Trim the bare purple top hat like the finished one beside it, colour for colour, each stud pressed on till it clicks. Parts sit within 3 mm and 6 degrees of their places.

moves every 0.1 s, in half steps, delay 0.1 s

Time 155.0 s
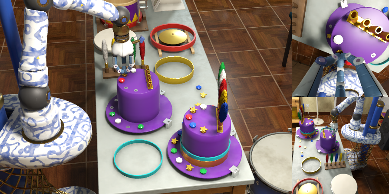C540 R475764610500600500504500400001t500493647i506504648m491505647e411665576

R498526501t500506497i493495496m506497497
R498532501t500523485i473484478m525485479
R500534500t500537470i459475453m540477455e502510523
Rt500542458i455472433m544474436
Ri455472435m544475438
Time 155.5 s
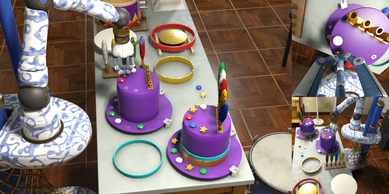C540 R476766610501600501504501400000t500496646i504504646m494504646e411665577

Rt500540460i456472436m543475439
R496526500t500540461i456472437m543475440
R494510500
R496488500499498503500
R502462499499494503500
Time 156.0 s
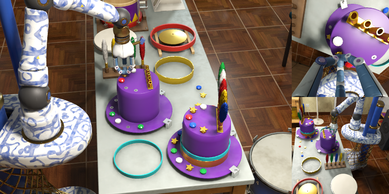C540 R476766610501600500504500400000t500496645i503505645m494503645e411666577

R512444498500488500500t500539462i457472438m543475441
R529456497499476498500t500528476i466477460m535480462
R544476496499466498500t500499495i492492489m508496491
R550490496499462498500t500477502i519508501m484510501
R552496495501460497500t500476502i522511502m481512502
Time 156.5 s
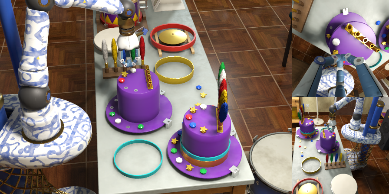C540 R481756610501600500520500402000t500494645i504504645m494503645e412665575

R552500497500460496500
R558500499500462496500
R562500504500462496500
R564502505500460496500
R567508506500460496500
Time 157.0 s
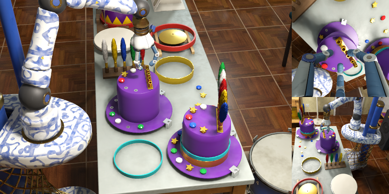C540 R496756609503600501554499416042t500471647i525514647m475514647e421669580

R567516506499462496500
R566528505499462496500
R563538503500460496500
R563542502500460496500
R563546502500462494500e549540516
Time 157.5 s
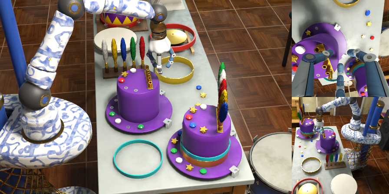C540 R515762611506600502583496444043t500470647i526515647m475514647e435678585

R560550500498462494500
R560550500498462494500
R560552500499462496500
R560554500499460496500
R559556499498460494500
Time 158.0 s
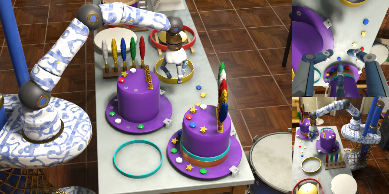C540 R531776611508600502597493476043t500470647i526515647m475514647e450690588

R559556499500462494500
R558558501498462494500
R558560501498462494500
R558564499498462494500
R553566499498464494500
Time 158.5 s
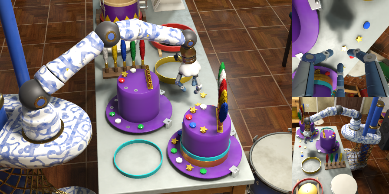C540 R547792611511599503599489512043t500470647i526515647m475514647e464707586

R536560499499476496500
R520548501499488496500
R509526501501494497500
hold
hold
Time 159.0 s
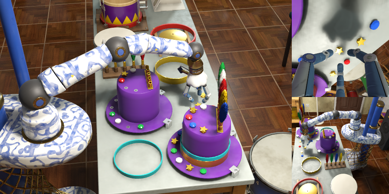C540 R554804611512599504595487528043t500470647i526515647m475514647e472722584

hold
R501512502
R503526501500498500500
R504532500
R504532499
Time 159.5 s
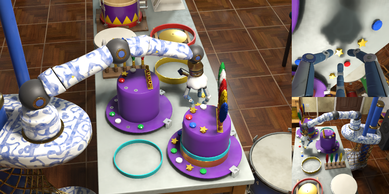C540 R555807611512599504595487529043t500470647i526515647m475514647e472723584

R502528499
R500522500
R498514501
hold
R500502500
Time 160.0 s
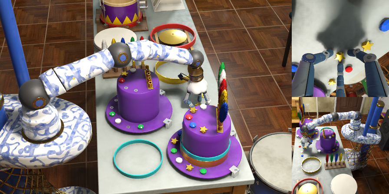C540 R555813611512599504595487529042t500471646i526515647m475514647e473728583

Rt500502500i497498499m502499500
Rt500508500i492496499m507496500
Rt500504500i497498499m503499499
Rt500503499i494497498m506497498
Rt500503499i494497498m506497498
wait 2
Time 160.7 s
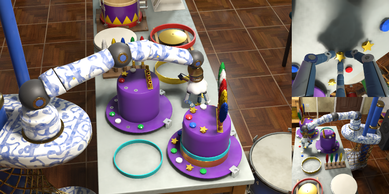C540 R555813611512599504595487529029t500477646i519511645m481511645e473728583

hold
hold
R498478501i497498499
R495456504
R476438511
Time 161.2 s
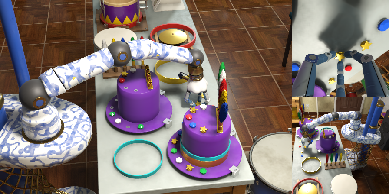C540 R555810611513599504595487529027t500477646i518510645m482511646e473726583

R457432521498502501500
R436436533498504501500
R420446542500506500500e433416537
R410454545500508500500e426422537
R408456546498508501500
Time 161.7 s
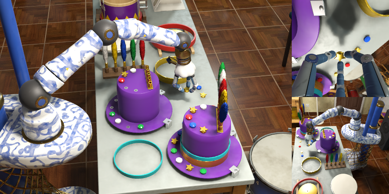C540 R542796618513599504595486527027t500477646i518510645m482511646e462706589

R408458544498506501500
R407458542498506501500
R404460539500508500500
R403464537500508500500
R402468535498506501500i498498499
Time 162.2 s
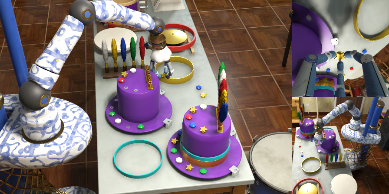C540 R517785630515599503597485520027t500477646i518510645m482511646e442689594

R401472532499506503500m503498499
R396478525499508503500
R394484519500510500500
R393492511500510500500e428466491
R393500500498508501500t500503499
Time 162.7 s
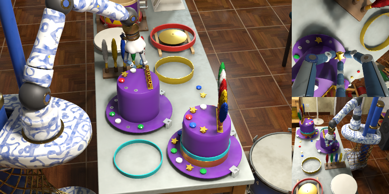C540 R487778638515599502598485512027t500477646i518510645m482510646e423678593

R394510487498510501500
R399520470500512500500
R413528448500514500500
R432534430500514500500
R454540415500514500500
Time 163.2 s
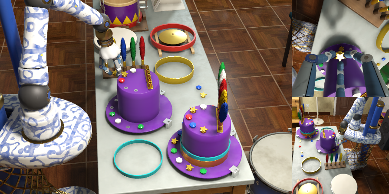C540 R463782632516599501599484503027t500477646i518510645m482510646e408670587

R471544408499512498500
R485550411497512499500
R493554421498510501500
R503548445500508500500
R510538470
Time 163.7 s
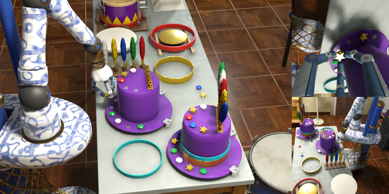C540 R456794609517599499598483492027t500477646i518510645m482510646e407667581

R509520490
hold
hold
hold
R504512499498498501500
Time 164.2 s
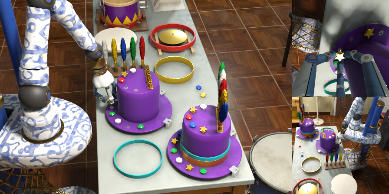C540 R457799605517598499598483491027t500477646i518510645m482510646e410668584

R507522497
R510524498500498500500
R507522497
R504520499500498500500
R502516499t500502499i498499499m502498499
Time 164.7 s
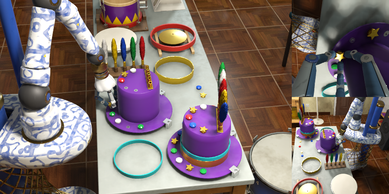C540 R459805605517599498598483492027t500477646i518510645m482510646e414671587

R500508500t500501500i499500500m501499500
Rt500499500i501500500m499500500
Rt500498500i501500500m499501500
Rt500498500i502501500m498501500
Rt500498500i502501500
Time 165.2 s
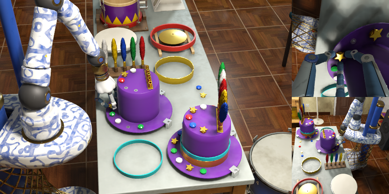C540 R459806605517599498598483493029t500476646i519511646m481511646e416672589

Rt500499500
Rt500499500i502501500m498501500
Rm497502500
Rt500499501i502501501
Ri502501501
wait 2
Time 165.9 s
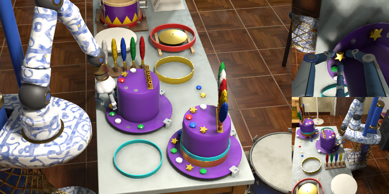C540 R459806605517599498598483493037t500474647i523513646m477513646e416672589

R500490500
R500482500499502498500
R503480501500504496500
R505482502500504496500
hold
